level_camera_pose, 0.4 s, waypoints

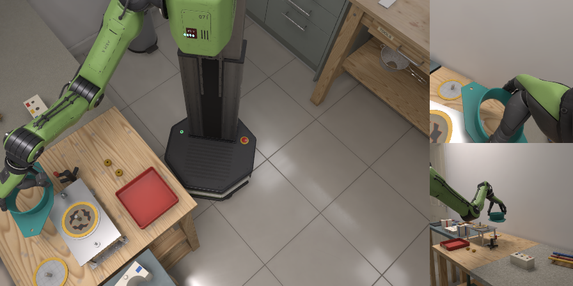R -544 945 290, 0 100 -1, -86 0 -51, 96, tips 16 -17 120, 21 109 123, 4 106 125, -13 104 122. Base. Camera 1166, 0 90 43, 100 1 0
R364736322500600499414500449096t500500500i500500500m500500500r500500500 B500500500

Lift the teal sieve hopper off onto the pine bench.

R344749330499600500405499468095t497508502i499488504m500494501r501497501
